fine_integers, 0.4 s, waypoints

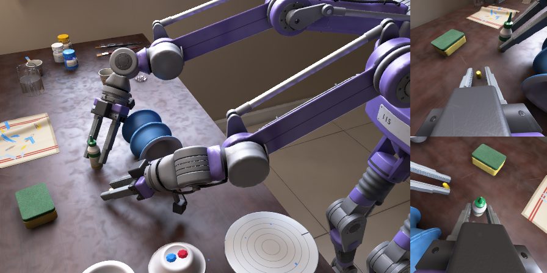R 801 -274 33, 51 42 -75, 63 -78 0, 35. L 791 -159 19, 61 -57 -55, -68 -73 0, 28. Camera 848 476 630, -33 -73 -60, -91 41 1
80144,-27353,3332,-25811,-9165,-9690,3534,79129,-15855,1872,23180,-9133,12551,2828

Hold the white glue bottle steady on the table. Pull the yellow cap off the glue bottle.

80145,-27351,3332,-25812,-9161,-9692,4399,78948,-15776,2382,23190,-9141,12540,2828
